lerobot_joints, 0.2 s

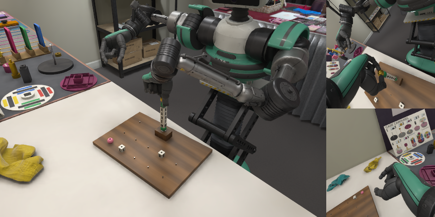R joints 143 90 -121 139 -127 56 -58, 492 -227 216, 54 61 -57, 75 -66 1, 18, tips 15 24 124, 15 70 125, 7 43 75, -10 40 66, -21 39 60. L joints 86 19 -52 72 105 -104 -64, 494 27 153, 0 -1 -100, 52 85 0, 6, tips 18 -32 106, 18 -61 108, 6 -45 63, -10 -42 56, -22 -42 51. Torso joints 246. Camera 932 464 557, -58 -58 -57, -70 71 0
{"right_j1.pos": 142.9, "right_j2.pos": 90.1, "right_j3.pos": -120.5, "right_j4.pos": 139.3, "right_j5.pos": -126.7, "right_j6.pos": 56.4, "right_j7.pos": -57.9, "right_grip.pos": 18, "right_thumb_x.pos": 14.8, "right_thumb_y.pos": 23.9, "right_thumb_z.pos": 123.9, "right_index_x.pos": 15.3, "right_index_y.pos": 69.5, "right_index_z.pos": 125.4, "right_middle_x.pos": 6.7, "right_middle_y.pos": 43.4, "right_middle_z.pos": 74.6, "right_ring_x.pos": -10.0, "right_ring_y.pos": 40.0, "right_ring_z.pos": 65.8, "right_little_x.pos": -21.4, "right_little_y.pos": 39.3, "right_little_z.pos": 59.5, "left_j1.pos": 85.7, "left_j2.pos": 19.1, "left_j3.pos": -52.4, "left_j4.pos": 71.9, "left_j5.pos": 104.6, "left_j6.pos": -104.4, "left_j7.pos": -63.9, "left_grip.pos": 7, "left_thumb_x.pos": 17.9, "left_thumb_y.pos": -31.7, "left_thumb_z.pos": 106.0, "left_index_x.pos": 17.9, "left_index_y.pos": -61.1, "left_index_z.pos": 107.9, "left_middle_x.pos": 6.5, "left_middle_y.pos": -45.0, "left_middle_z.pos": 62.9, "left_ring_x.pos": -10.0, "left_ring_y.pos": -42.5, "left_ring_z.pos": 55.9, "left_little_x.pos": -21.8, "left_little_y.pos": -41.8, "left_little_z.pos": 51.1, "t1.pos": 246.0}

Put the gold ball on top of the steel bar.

{"right_j1.pos": 142.9, "right_j2.pos": 90.0, "right_j3.pos": -120.5, "right_j4.pos": 139.2, "right_j5.pos": -126.6, "right_j6.pos": 56.4, "right_j7.pos": -57.9, "right_grip.pos": 19, "right_thumb_x.pos": 15.0, "right_thumb_y.pos": 23.9, "right_thumb_z.pos": 124.0, "right_index_x.pos": 14.9, "right_index_y.pos": 69.1, "right_index_z.pos": 125.4, "right_middle_x.pos": 6.7, "right_middle_y.pos": 43.5, "right_middle_z.pos": 74.7, "right_ring_x.pos": -10.0, "right_ring_y.pos": 40.1, "right_ring_z.pos": 65.3, "right_little_x.pos": -20.7, "right_little_y.pos": 39.3, "right_little_z.pos": 59.7, "left_j1.pos": 92.2, "left_j2.pos": 15.5, "left_j3.pos": -61.2, "left_j4.pos": 62.8, "left_j5.pos": 111.9, "left_j6.pos": -109.7, "left_j7.pos": -80.1, "left_grip.pos": 0, "left_thumb_x.pos": 17.9, "left_thumb_y.pos": -36.1, "left_thumb_z.pos": 103.7, "left_index_x.pos": 19.2, "left_index_y.pos": -54.3, "left_index_z.pos": 104.9, "left_middle_x.pos": 6.5, "left_middle_y.pos": -44.2, "left_middle_z.pos": 62.6, "left_ring_x.pos": -10.4, "left_ring_y.pos": -42.0, "left_ring_z.pos": 56.4, "left_little_x.pos": -21.1, "left_little_y.pos": -40.9, "left_little_z.pos": 52.0, "t1.pos": 245.9}
